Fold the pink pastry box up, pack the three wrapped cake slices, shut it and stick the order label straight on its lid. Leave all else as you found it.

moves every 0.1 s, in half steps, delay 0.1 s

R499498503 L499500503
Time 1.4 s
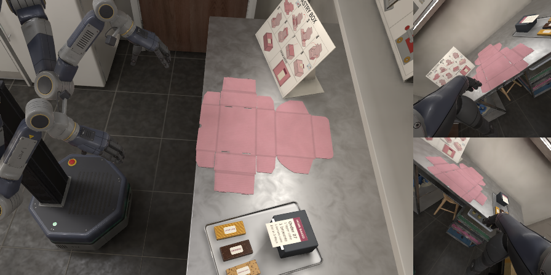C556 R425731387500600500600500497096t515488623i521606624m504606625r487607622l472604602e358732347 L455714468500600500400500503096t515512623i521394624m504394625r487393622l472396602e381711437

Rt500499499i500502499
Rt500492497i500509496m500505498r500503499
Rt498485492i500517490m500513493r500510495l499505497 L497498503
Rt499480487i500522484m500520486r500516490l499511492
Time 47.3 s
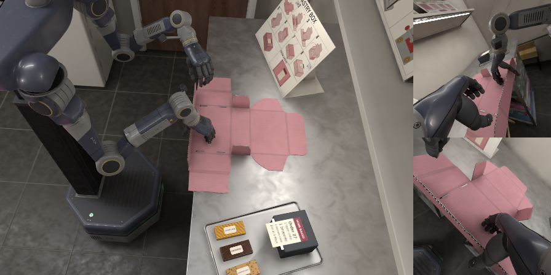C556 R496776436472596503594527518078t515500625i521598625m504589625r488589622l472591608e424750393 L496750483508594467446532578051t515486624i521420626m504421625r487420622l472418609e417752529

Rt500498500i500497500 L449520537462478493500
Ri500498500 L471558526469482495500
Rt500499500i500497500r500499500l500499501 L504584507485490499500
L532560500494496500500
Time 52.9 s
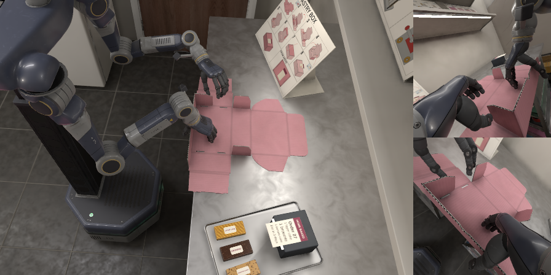C556 R497775436473596503595526519083t515498625i521596625m504597625r488597622l472597606e424750393 L513763478517583447438550560050t516486624i521420626m504421625r487420622l472418609e416753526

hold
hold
Rm499494503
Rt500499500 L483494512
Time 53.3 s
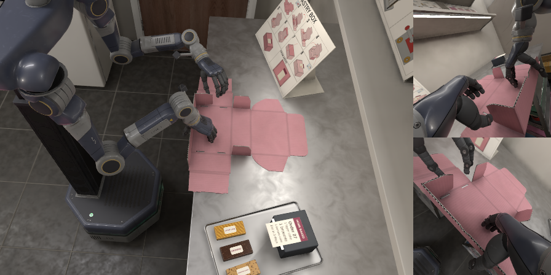C556 R497775436473596503595526519083t515499625i521596625m504597625r488597622l472597606e424750393 L513763478517583448438550560051t515486625i521420626m504421625r487420622l472418609e416753526

L446484541
L425486566502492493500
L430498583507482481500
L446516593508474472500
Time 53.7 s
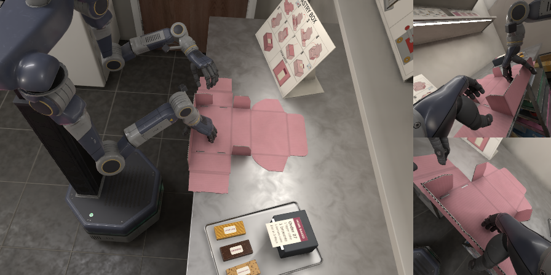C556 R497775436473596503595526519084t515497625i521596625m504597625r488597622l472597606e424750393 L501761490523583449437553558051t515486625i521420626m504421625r487420622l472418609e407755518

Rm498494502 L456532592509472468500
L468556576502478468500
L485590545493488473500
L508590518489496480500
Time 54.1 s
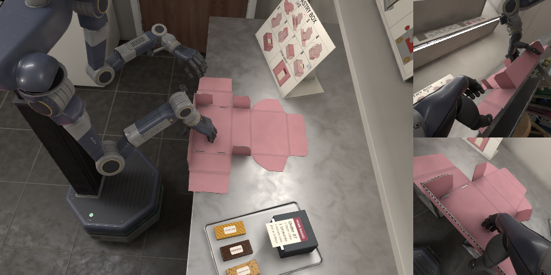C556 R497775436473596503595526519084t515497625i521596625m504597625r488597622l472597606e424750393 L494770508551575458442566547051t515486625i521420626m504421625r487420622l472418609e398755497

L533552504493500492500
Rt500501500m498493503 L544516499
L539500496500500500500
L526496496
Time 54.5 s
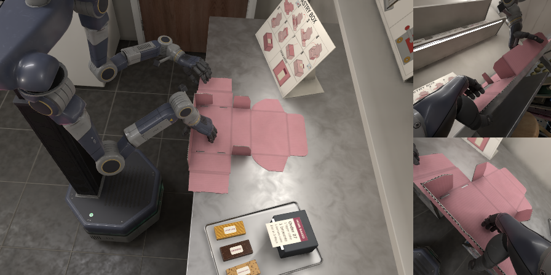C556 R497775436473596503595526519084t515497624i521596625m504597625r488597622l472597606e424750393 L501780509555570454446572544051t515486625i521420626m504421625r487420622l472418609e399756502

hold
L501498496
hold
hold
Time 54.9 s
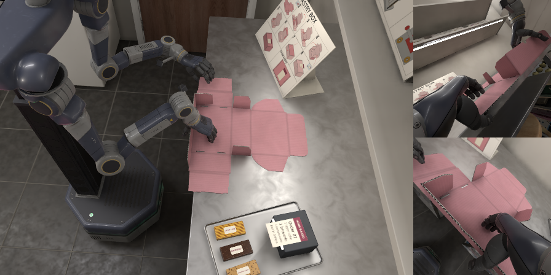C556 R497775436473596503595526519084t515498624i521596625m504597625r488597622l472597606e424750393 L504780509556569454446572544051t515486625i521420626m504421625r487420622l472418609e400756505

L500484500499500498500
L500466500497498497500
L502446499493498492500
L506432498492498488500
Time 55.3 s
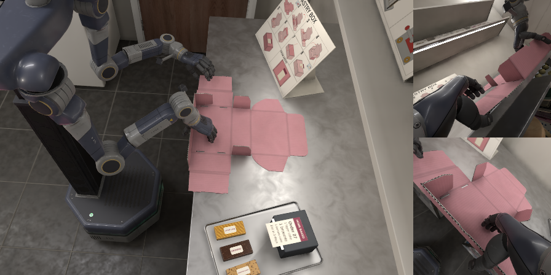C556 R497775436473596503595526519084t515498624i521596625m504597625r488597622l472597606e424750393 L504773509558566453448575541051t515486625i521420626m504421625r487420622l472418609e400756505

Rm498493503 L506426487493500492500
L504426473496504495500
L502428461
L504432455499504498500t500498499
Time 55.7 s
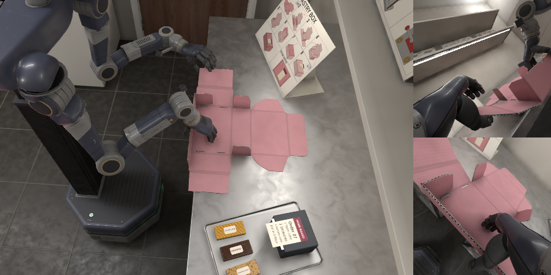C556 R497775436473596503595526519084t515498624i521596625m504597625r488597622l472597606e424750393 L505758506561562450452578539052t515487625i521420626m504421625r487420622l472418609e400756504

L504440446500500500500t500497499
Rt500500499 L503448436503498501500
Rm498492502 L500456429503498501500t500497500
L501464426503496503500t500497500
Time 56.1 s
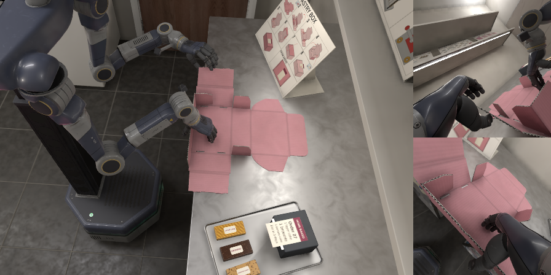C556 R497775436473596503595526519084t515498624i521596625m504597625r488597622l472597606e424750393 L506746494560563451451578540051t515487624i521420626m504421625r487420622l472418609e398755503

L500472422504496505500e485498480
Rt500500501 L499480418504496505500
Rm498493503 L499492418504494505500t501498500
L498504416507494508500
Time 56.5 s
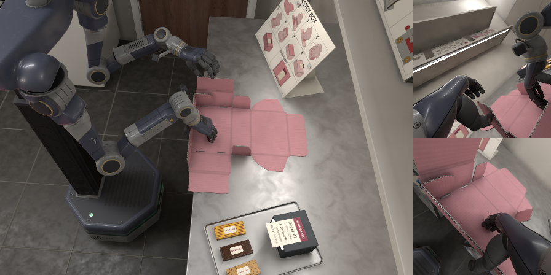C556 R497775436473596503595526519085t515497624i521596625m504596625r488597622l472597606e424750393 L506741475559567455446574541050t514485624i521420626m504421625r487420622l472418609e394755498

L501522424511496513500
Rt499502500 L505538431514500518500
L507556443517502522500t503499501
L507568456519504526500t504499501
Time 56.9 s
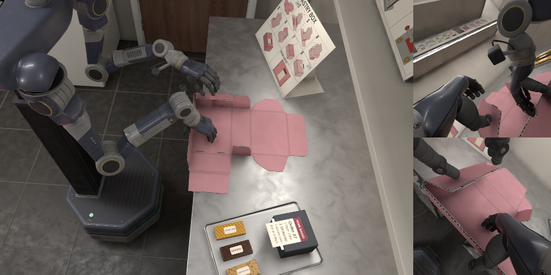C556 R497775436473596503595526519084t515497624i521596625m504597625r488597622l472597606e424750393 L506747462551577462438564546049t513484624i521420626m504421625r487420622l472418609e395755503

Rm498492503 L508574474519508526500t504500501
L510572491518510524500e560494569
L506544498511506515500t502502500
L502510506503500503500t501504500
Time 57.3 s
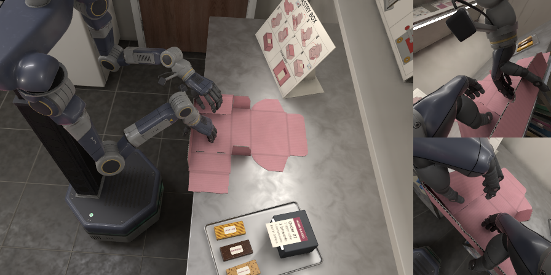C556 R497775436473596503595526519083t514498624i521596625m504596625r488597622l472597606e424750393 L508763458533590472431544558047t517482625i521420626m504421625r487420622l472418609e408755520

Rt501500500 L497462524496492493500t500505500
L496426547491486486500
L497416564492492488500t498505500
L502424571494504496500t498504500
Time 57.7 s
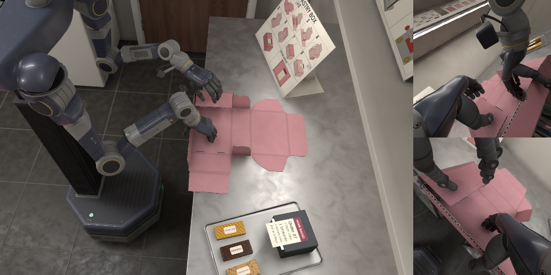C556 R497775436473596503595526519083t515498624i521596625m504597626r488597622l472597606e424750393 L507750467542586470431551551051t517486625i521420626m504421625r487420622l472418609e404756515

L515440573503520503500t498503500e569480591
L526452569510532511500t499500500e600462609
Rt500500501m499493502 L539462548516540518500t499498500e626444592
Rm499493502 L552474519524546522500e645422573
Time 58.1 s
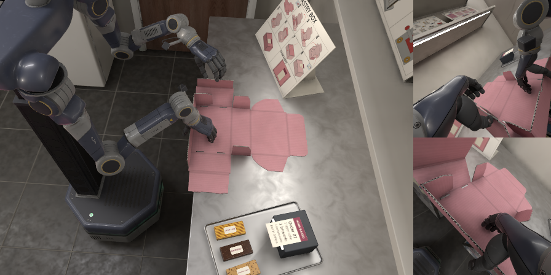C556 R497775436473596503595526519083t515497624i521596625m504596626r488597622l472597606e424750393 L511740481531589468438545565053t515488625i521420626m504421625r487420622l472418609e417751531

L542482499522536516500t500498500
Rt500501500 L520488496
L501496497503502501500
Rm498495502
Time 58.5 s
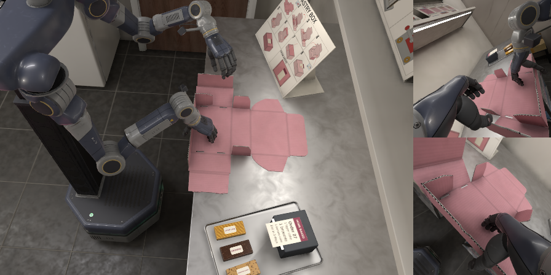C556 R497775436473596503595526519084t515497625i521596625m504595625r488597622l472597606e424750393 L518738482516595474450531581051t515486625i521420626m504421625r487420622l472418609e439739541

Rt499501500
hold
L501500497t500497500i500503500m500502501r500503500l500502500
Rt500501500 L519502494510516493500t500489500i500511500m500510501r500511500l500511500
L541504489522536484500t500488500i500512500m500512500r500512500l500512500
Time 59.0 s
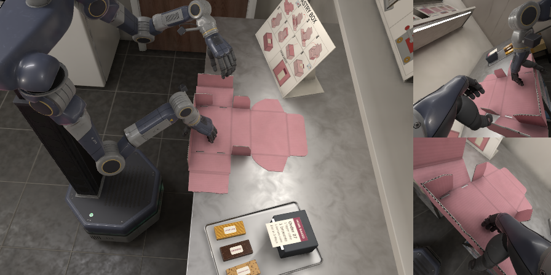C556 R497776436473596503595526519084t515497624i521596625m504596625r488597622l472597606e424750393 L518738482516595474450531581050t515486625i521421626m504421625r487421622l472418609e439738541

Rt500501500m499494503 L552506485528546483500t500492500i500505500m500508500r500507500l500507500
L554506485528548483500t501492498i500506499m501503499r500505500l500505500
L554506485527548481500t500499500m500502500r500502500l500502500
L552506485529548480500t500495499i500505499m500502499r500502500l500503500
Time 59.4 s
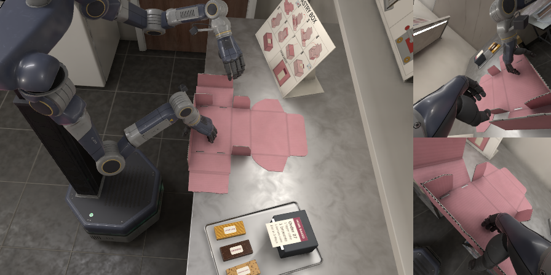C556 R497776436473596503595526519083t515498624i521596625m504596625r488597622l472597606e424750393 L529739480521597486481518597028t515474624i521431626m504432625r487432622l472429609e453727541

L549510482531546479500t501484495i500509497m500506498
L546518479534542481500t500499500i500499500m500501500
L529546472536524486500t501492498i500504499m500503499
Rm498494504 L509578463537502490500t499509503i500495502m500498501
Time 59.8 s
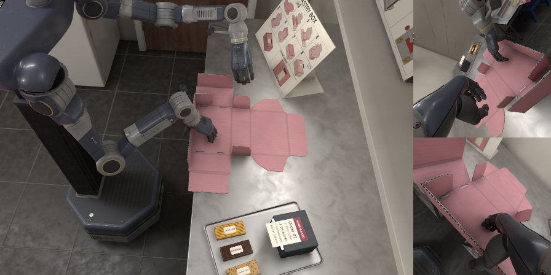C556 R497776436473596503595526519083t515498624i521596625m504596625r488597622l472597606e424750393 L540742478533594499517495598011t516463621i521439623m504436624r487433622l472432609e466714534

L502592472525494492500m500499501e499518477
Rm498495504 L503588491
L505574503502500499500
L504558501
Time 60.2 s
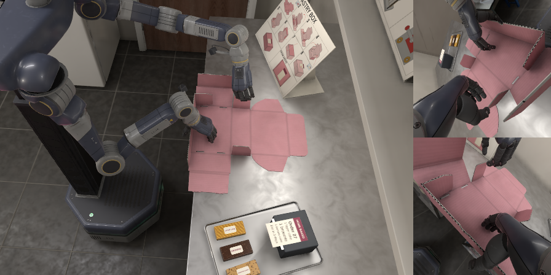C556 R497775436473596503595526519083t515498624i521596625m504596626r488597622l472597606e424750393 L543760474537591516517476596022t515471624i521434625m504434625r487433622l472432609e467716529

L502534499
Rm498495502
L499500498
Rt500499500
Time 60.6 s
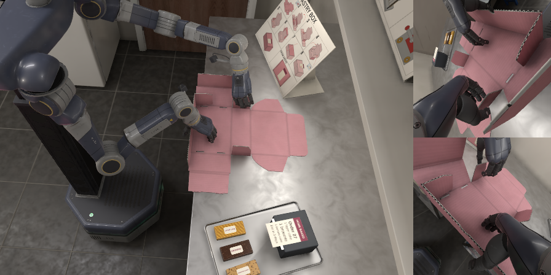C556 R497775436473596503595526519083t515498624i521596625m504596626r488597622l472597606e424750393 L543768474537591516517476595023t515472624i521434625m504434625r487433622l472432609e466719527

Lt500497500i500503500m500503500r500503500l501503500
Rm498496502 Lt500495500i500505500m500505500r500505500l501506500
Rt500501500 Lt500495500i500505500m500505500r500505500
Lt500495500i500505500m500506500r500506500l500505500
Lt500496500i500505500m500506500r500505500l500505500
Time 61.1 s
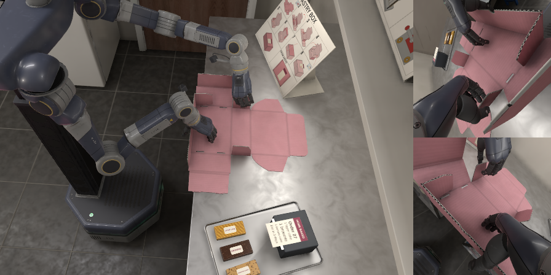C556 R497775436473596503595526519084t515497624i521596625m504596625r488597622l472597606e424750393 L543768474537591516517476595013t515467624i521439625m504439626r487438622l473438609e466719527

Lt500496500i500505500m500506500r500506500l500505500
Lt500495500i500506500m500506500r500506500l500505500
Lt500495500i500506500m500506500r500506500l500505500
Lt500497500i500503500r500505500l500504500
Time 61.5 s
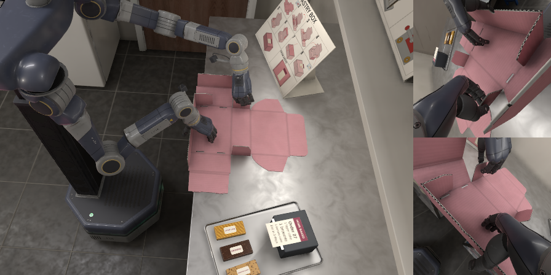C556 R497775436473596503595526519084t515498624i521596625m504596625r488597622l472597606e424750393 L543768474537591516517476596003t515463625i521444626m504446626r487445622l473443609e466719527

Rt501500500 Lt500495498i500503498m500501499r500505500l500505500
Lt501488495i500506497m500501498
Lt502483493i499508496m501502497
Lt502485494
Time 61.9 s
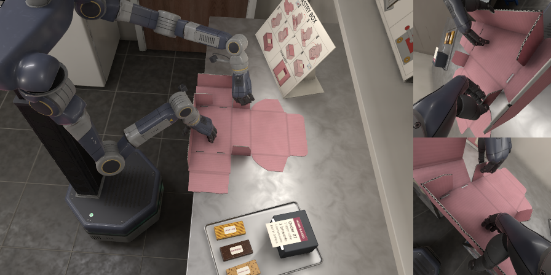C556 R497775436473596503595526519084t515497624i521596625m504596625r488597622l472597606e424750393 L543768474537591516517476596000t515462624i521445626m504448625r487451622l472448610e466719527

Rt500501500 L483494499501500497500t501486495i499510496m500504498r500501500l500501500
Rm499496503 L466490500501502496500i500511496
Rt499501500 L456490500499504496500
L455490498499506496500
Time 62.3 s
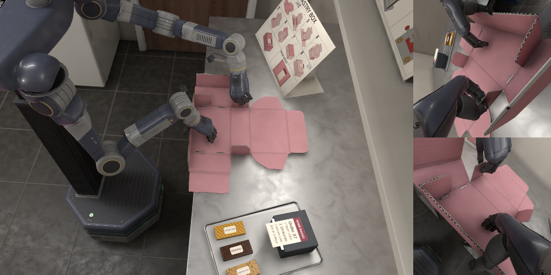C556 R497776436473596503595526519082t515497624i521596625m504593625r488597622l472597606e424750393 L539767474540591516518476595000t515460624i521444626m504448625r487452622l472450610e462723531

Rm498501503 L456492495499506496500
Rt500501501m498505503 L456494493499506496500e478516522
Rm498507502 L454502494501506497500
Rm497509502 L453510496499504498500
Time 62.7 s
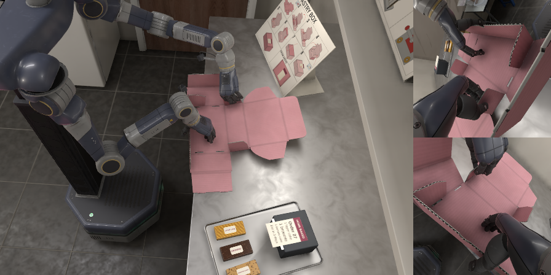C556 R496776436472596503594527519082t514495624i521596625m505588626r488596622l472597606e424750393 L531766474543589513520476595000t516459624i522444626m503448624r487452622l472450610e457726535

Rt503506502m497511502 L453522498500504500500
Rt503507501m497512501r499500500 L454532500501504502500t504486495m501501500
Rt503507501m496513501 L465538501501504502500
Rt503507501m496514501 L475540500
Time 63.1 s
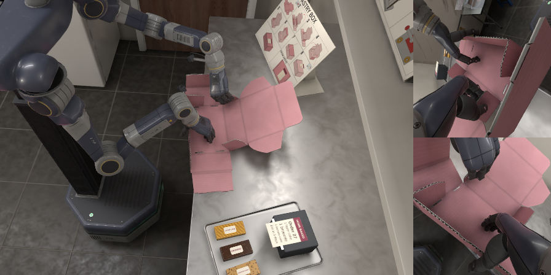C556 R496776436472596503594527520083t513495624i521596625m505590625r488597621l472597606e424750393 L523768474547588512522476595000t513462624i521445626m504450624r487452622l472450610e450732538

Rt503505501m496515501 L485534500
Rm496516501 Lt504484494m500502499
Rm496517501 L496520499
Rm496518501r500499501
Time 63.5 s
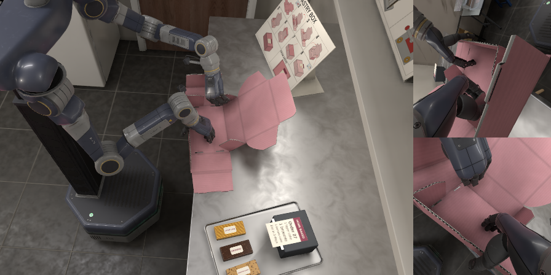C556 R495776436472596503594527519079t515499625i521596625m504590625r487598621l472597606e424750393 L520771474547587511522476595000t515462624i521445625m504450624r487452622l472450610e447734539

Rm495519500
Rt501502501m495520500r500498501
Rm495521499 L498518501503498503500
Rt501501500m496522499 L491514505502480506500
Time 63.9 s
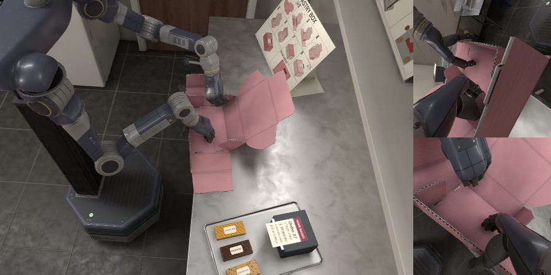C556 R495776436472596503594527519080t516499625i521596625m504592625r487598622l472597606e424750393 L519771474547587511522476595000t515462624i521445625m504451624r487452622l472450610e447735539

Rm496522499 L484512509501466510500
Rm496523499r500497500 L477522505502478506500
L470532499
Rt500501500m496525498r500497500 L473538496502502499500
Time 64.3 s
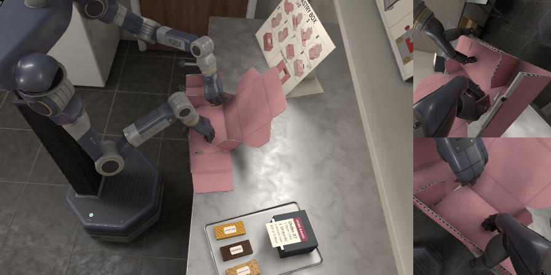C556 R495776436472596503594527519080t516499625i521596625m503592625r487596622l472597606e424750393 L516773476543588519506476597000t515462624i521447625m504450624r487452622l472450610e441739538

Rm497525498r501500500 L484536497
Rt500500501r500501500 L492526496
Rt500499500m497525498 L497516499
Rm497526498r500501500
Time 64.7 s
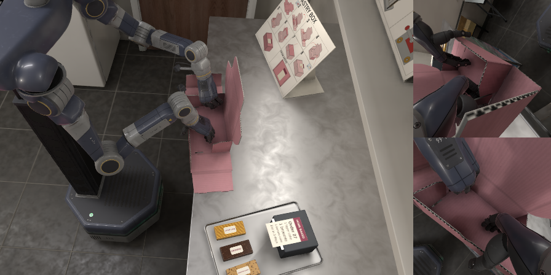C556 R495776436471596503594528519080t516499625i521596625m503593625r488595622l472597606e424750393 L513777476545587519507476597000t516462624i521447625m504450624r487452622l472450610e438741538

Rm498526498
R498522492499500511500t500497500i500503500m498529496r500504500l500503499
R492500488499490511500t500487498i500509499m498537493r500510499l500509495
R489476480500480506500t500481493i500517494m498544486r500518495l500512493
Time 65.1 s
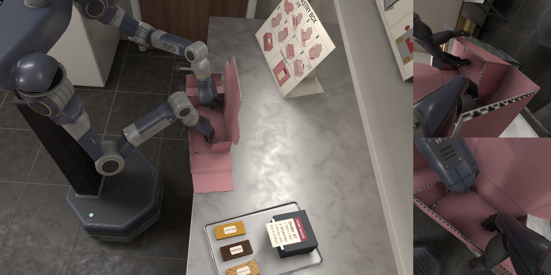C556 R495775436471596502594528519083t516497624i521597625m504594625r488597622l472597606e424750393 L513777476545588519507476597000t516462624i521447625m504450624r487452622l472450610e438741538

R496464482504484494500t500479490m499537483
R504458486508498480500t499490495m501501498 Lt500485495
R507464489511512469500t499499499i500503499m502484507l500504497
R513474489513520462500t501504502m502479510
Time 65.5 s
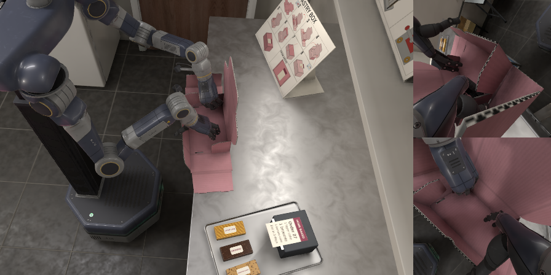C556 R495769432476597503593522528096t516476617i521613619m502637611r488614617l472609599e422751392 L513777475544588519507476597000t517461624i522446625m504450624r487452622l472450610e438741538

R518480486517524463500t501503501m501486505
R519482479521524466500
R517486469526524471500t501502501
R514492460533524477500t501502501
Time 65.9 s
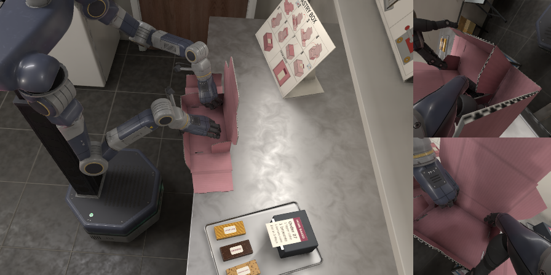C556 R500763430505598517599493513096t517478618i521614620m504616621r488615617l472611597e408755396 L513777475544588519507476597000t517461624i522447625m504450624r487452622l472450610e438741538

R511498456540518487500t502502501
R509504455545512496500t499502500 Lt499485494i499508497m500502499
R509510463545508504500t497502500
R507512475545504511500t496501500
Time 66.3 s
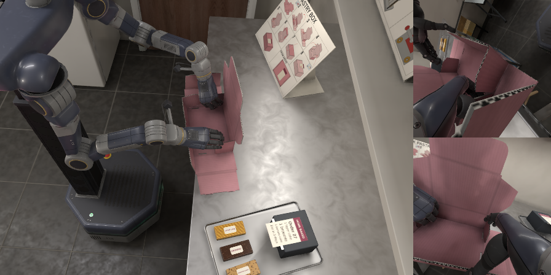C556 R503763421519587546598482493096t518480618i521614620m504615621r488615617l472611597e397756401 L513777475544588519507476597000t516461624i521446625m504450624r487452622l472450610e438741538

R505510488538500515500
R504508499530498516500t498500500
R502508508521498512500
R499508511509498510500
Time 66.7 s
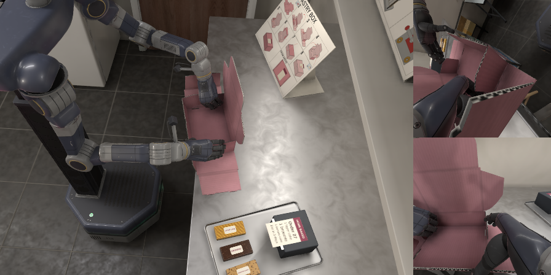C556 R504764419511574567599494490096t514480618i521614620m504615621r488615617l472611597e400756399 L513777475544588519507476597000t516461624i521446625m504450624r487452622l472450610e438741538

R499510509502500508500
R499516504502500506500t501500500
R499518503500500506500t501499500 Lt498485495
R500518500500500506500t501499500i496500499m501499500
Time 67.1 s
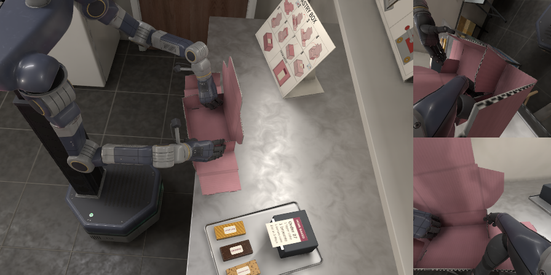C556 R504765421508570571599499490096t514480618i524614620m503616620r488615617l472611597e401756398 L513777475544588519507476597000t516461624i521446625m504450624r487452622l472450610e438741538

R498516501
Rm502497501
Rm502498500
Rt500505502i495499501m501497501r500495503l500496503
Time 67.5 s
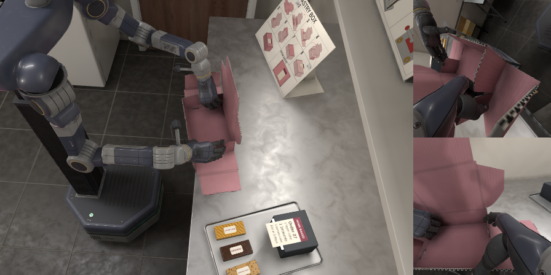C556 R504767421508570571599500490096t515479618i525613620m503617620r488615617l472611597e401756398 L513778475544588519507476597000t516461624i521446625m504450624r487452622l472450610e438741538

Rt500509503i496497501m501496501 Lt498489496i499507497
R499510503499500509500t500514504i496494502m501494502 L500502500t499496499i500502499m500501500
R501512502497500511500t500510503i496495502m501495502 L500500500t500501500i500499500m500499500r500499500l500499500
R499512503499498509500t500505501i495497501 L500498500t500502500i500498500m500498500r500497500l500497500
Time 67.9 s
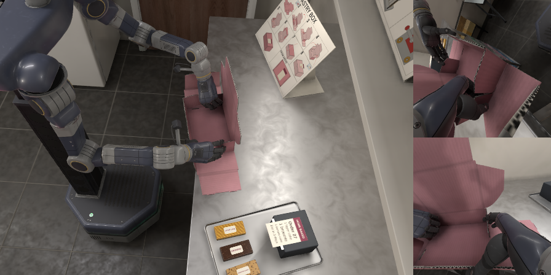C556 R504767421507571570599501489096t515486620i526611620m503616620r488610620l472608600e402756398 L513778475544588519507476597000t516461624i521445625m504450624r487452622l472450610e438741538

L500496500t500504500i500497500m500496500r500496500l500496500
Rt500499500i495502500r500499501l500499501 L500494500t500505500i500495500m500495500r500495500l500495500e506494506
Rt500497499i495503499m502497501 L498486501t499512500i500487500m500486501r500485500l500485500
Rt500496499 L485446500500496500500t499519500i500481500m500479501r500475501l500478500
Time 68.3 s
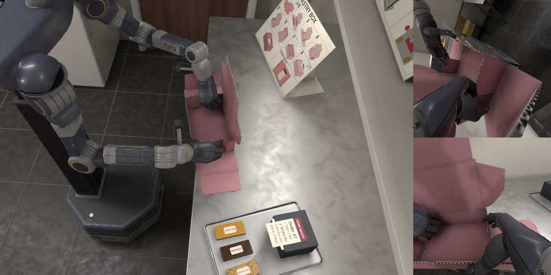C556 R505767421506571570599502490096t516489621i526608622m502616620r488610620l472607601e402756397 L513776475544588519507475597008t516466624i521441625m504445624r487447622l472445609e439740539

Rm502496502r500498501l500499501 L473406500500494500500i500484500m500482501r500480500
Rt500497500i495503499m502497502 L470386499500494500500m500488500r500489499l500489500
Rt500498500i495503499 L475382500500494500500r500495499l500493499
Rt500498500i495503499 L483382499496492501500e550452513
